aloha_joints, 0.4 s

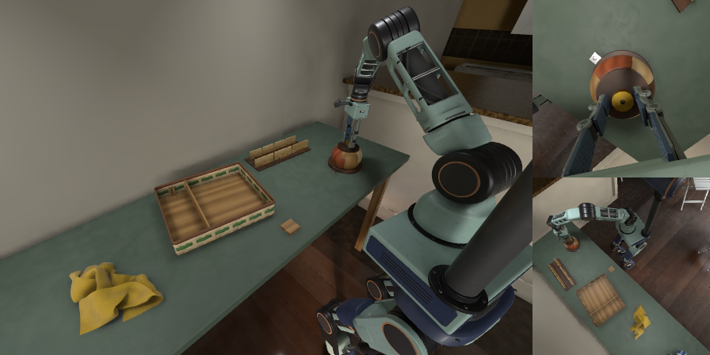R joints 1 50 -35 82 31 58 65, 563 -226 132, 0 0 -100, 95 -31 0, 44. Torso joints 369. Base. Camera -129 544 643, 72 -36 -60, -45 -89 -1
[0.021, 0.875, -0.608, 1.425, 0.543, 1.015, 1.139, 0.32, 0.369, 0.000, 0.000, 0.000]

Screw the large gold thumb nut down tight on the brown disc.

[0.153, 0.821, -0.389, 1.424, 0.342, 0.964, 0.301, 0.32, 0.369, 0.000, 0.000, 0.000]
